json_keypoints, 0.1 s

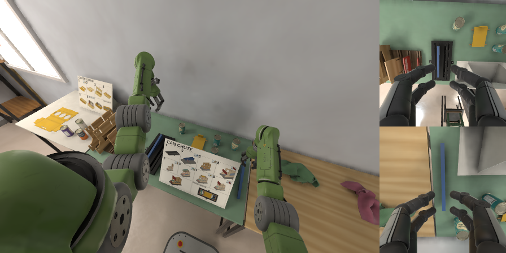R 590 -140 167, 0 0 -100, -1 100 0, 28, tips 18 -22 147, 18 22 147, -18 22 147, -18 -22 146. L 624 459 373, 0 0 -100, 1 -100 0, 29, tips 18 22 146, 18 -23 146, -18 -23 146, -18 23 146. Base. Camera 110 32 880, 64 25 -73, 37 -93 0
{"right": {"points": [590.5, -140.0, 286.8, 590.3, -164.5, 166.9, 589.8, -116.1, 166.8], "thumb": [18.4, -22.3, 146.9], "index": [18.4, 22.1, 146.6], "middle": [-18.4, 22.3, 146.7], "ring": [-18.4, -22.1, 146.3]}, "left": {"points": [623.7, 459.2, 493.1, 624.1, 434.6, 373.1, 623.7, 483.5, 373.0], "thumb": [18.4, 22.3, 146.5], "index": [18.4, -22.7, 146.1], "middle": [-18.4, -22.7, 146.1], "ring": [-18.4, 22.7, 146.1]}, "base": [0.0, 0.0, 0.000]}

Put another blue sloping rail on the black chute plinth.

{"right": {"points": [591.7, -138.4, 247.2, 592.1, -162.9, 127.3, 591.5, -114.4, 127.2], "index": [18.4, 22.4, 146.7], "middle": [-18.4, 22.2, 146.7], "ring": [-18.4, -22.2, 146.3]}, "left": {"points": [623.4, 458.6, 493.5, 623.8, 433.7, 373.5, 623.4, 483.1, 373.5], "thumb": [18.4, 22.9, 145.9], "index": [18.4, -23.0, 146.2], "middle": [-18.4, -23.0, 146.2], "ring": [-18.4, 23.0, 146.2]}, "base": [-0.1, -0.1, 0.000]}
